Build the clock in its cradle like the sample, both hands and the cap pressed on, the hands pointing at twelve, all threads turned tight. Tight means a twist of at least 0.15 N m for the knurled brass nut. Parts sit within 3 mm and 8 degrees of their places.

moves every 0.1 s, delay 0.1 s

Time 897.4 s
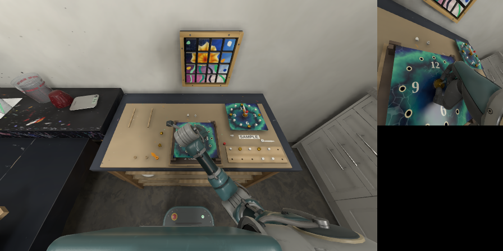C554 R506652338500600500557500582011t517529606i517565608m506545563r490543556l478542551e543637260 E500554

hold
R499500500500499499500t504509496i502491496
R499500500500498499500t499500500i500499500
R499500500500497500500t500499500i500501500
Rt500498500i500502500
R499500499500499500500t500497500i499503500
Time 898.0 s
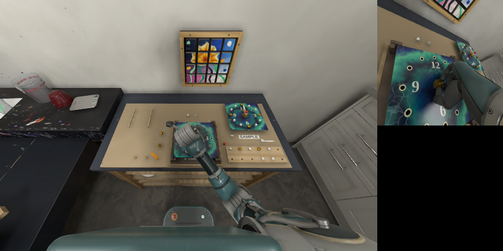C554 R506652339500600500554500584013t516527607i517566608m506545563r490543556l478542551e544636260 E500554

Rt500497500
R500497499t500496500i499506500m500499504r500498504l500499501
R500494499i499504500m500499506r500499503l500498505
R499488499t500499500i500502500m500500506r500498507l500499504
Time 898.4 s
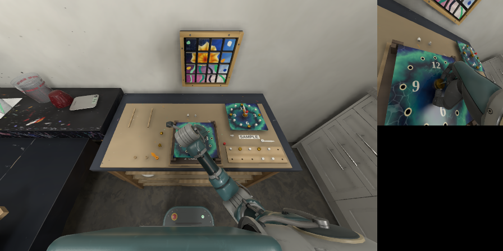C554 R507652339500600500554500584019t516523607i517571608m506544565r490542558l478541552e544636260 E500554

R499484499m500500506r500499505e500497509
R499481500m500500505r500500504l500500502
R499483499m500499504r500500502
R499488499m500500502r500500502l500500502
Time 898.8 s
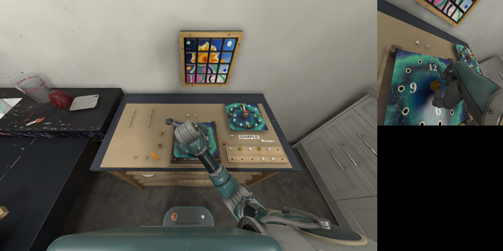C554 R507646339500600500554500584020t516523607i517572608m506544572r490541563l478540556e544636262 E500554

hold
Rl501500502
Rr500499501
R497500498t500502500i500498500l501499501
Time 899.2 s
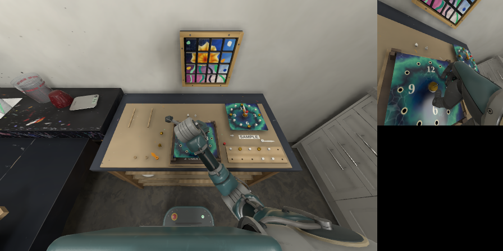C554 R507643339500600500554500584020t516523607i517571608m506544574r490540566l479540559e543635264 E500554

R486499493500499500500t500503499i500497499
R473498487t500502500
R460503481500498500500t501502499i501497499r500500499
R451509477500497500500t501500500i500500501r500501500e477501496
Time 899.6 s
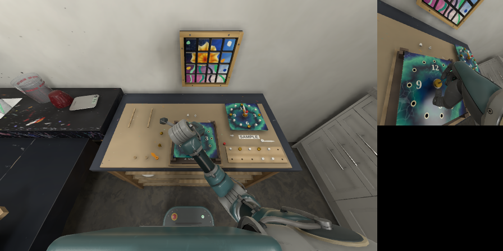C554 R499643335500600500553500585016t516525606i517569607m506544574r490540566l479539559e540635263 E500554

R443514473500497500500t500499500i500501500e483498506
R440517472500497500500e488493518
R441519472499497500500e488490523
R445520474499497500500e483490520
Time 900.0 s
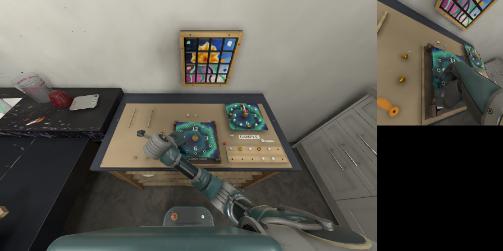C554 R474650323501600500549499587017t517525606i517569607m506544574r490541566l479539559e532634268 E500554

R453517477e481491515
R462515481499498501500e483492513
R473510487e488492512
R481507491e492493510
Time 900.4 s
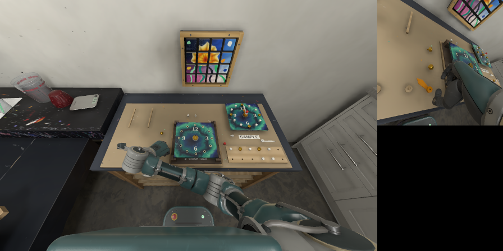C554 R458656316500600500546500589017t517525606i517569607m506544574r490541566l479539559e525630273 E500554

R491503495500499500500
R497501498
hold
hold
hold
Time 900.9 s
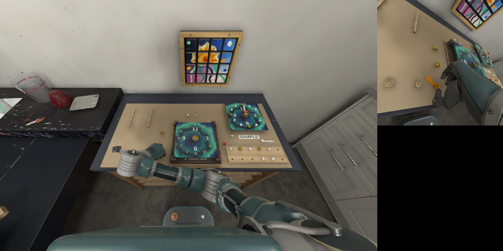C554 R456657315501600500546500589017t517525606i517569607m506544574r490541566l479539559e523629275 E500554

R501505499500499500500e505500502
R503510499500498500500e509500504
R504513499500498500500e510500505
R502514499e508499504
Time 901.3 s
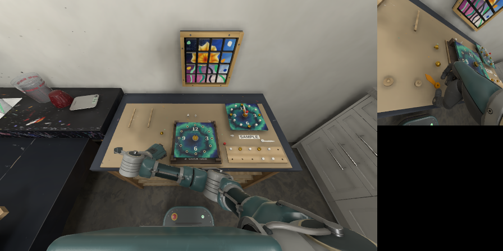C554 R457660315501600500544500590017t517525606i517569607m506544574r490541566l479539559e526629276 E500554

R500512499e505498505
R500509499e504497505
hold
R500503499i500500501
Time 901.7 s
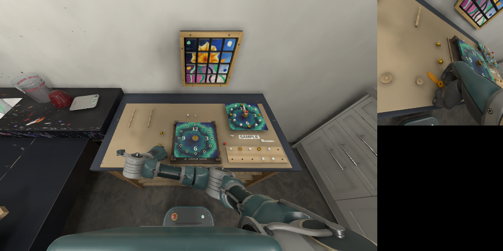C554 R457664315500600500544500590017t517525606i517569607m506544574r490541566l479539559e527628278 E500554

hold
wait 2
R500501499t501505500i500496501e501499503
R499499498e501497506
R499499498i500496501
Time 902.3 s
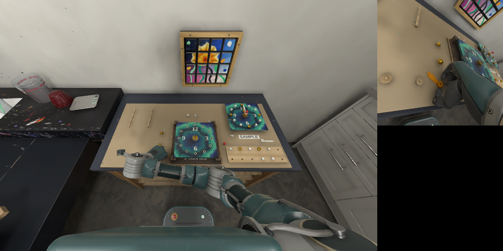C554 R457663315500600500544500590014t517527606i517568607m506544574r490541566l479539559e527628279 E500554

Ri500496500
Rt500501500i501495500
Rt500502500i501495500
Rt500503500i501495500
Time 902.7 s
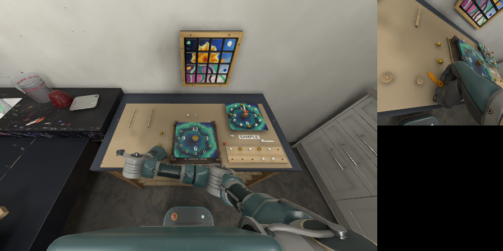C554 R457663314500600500544500590008t518530606i518562608m506544574r490541566l479539559e528627279 E500554

Rt500503500i500495500
Rt500499500i500499500
Rt500502498i500498498m500500499r500500499
Rt500505497i501495496m500500497r500500497l500500498
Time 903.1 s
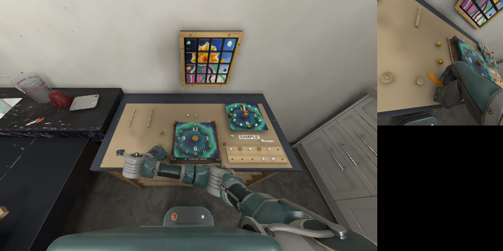C554 R457663314500600500544500590005t518531606i518559608m506544574r490541566l479539559e527627279 E500554

Rt501507497i501494496
Rm500500497r500500497l501500497
Rt500506498i501492497m500500497r500500497
Rm500500497l501501498
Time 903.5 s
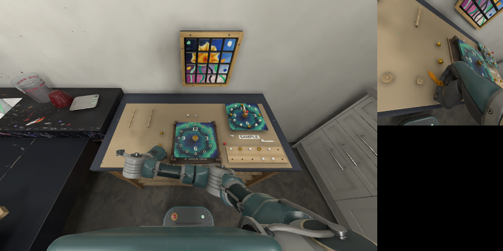C554 R457663314500600500544500590004t518533606i518560607m507544570r490541563l479539556e527627279 E500554

Rm500500497r500500497l500500498
hold
Rt500506497m500500497r499500497l500500498e503492514
Re505483526
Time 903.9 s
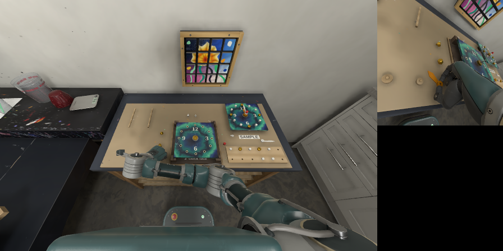C554 R456663314500600500544500590003t518533606i518559608m507544566r490540559l479539554e528626281 E500554

R500500499i502492496m500500497r500501498l500501498e505478532
Re503476531
Re501475530
Rm500501499r499501499l500501499e499473528
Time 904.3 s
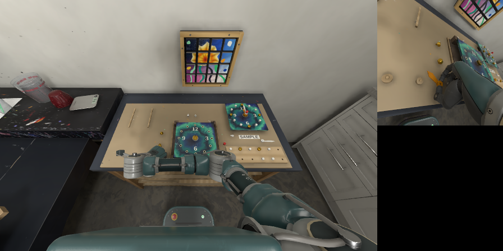C554 R457663314500600501544499590003t518533606i519559608m507544564r490541557l479540552e529619291 E500554

R499498499e499478521
R499497499e499488511
R499494499r500501499
R500491499
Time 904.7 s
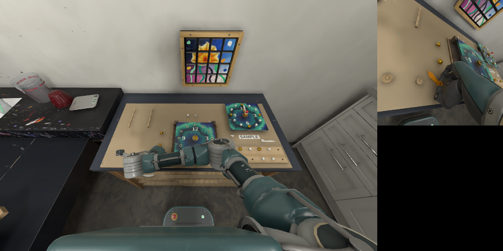C554 R457662314500600500544499590004t518533606i519559608m507545563r490542556l478541551e528610299 E500554

R504489501500502500500
R511490505500505500500
R520487509500509500500e513490509
R527483513500512500500e517472523
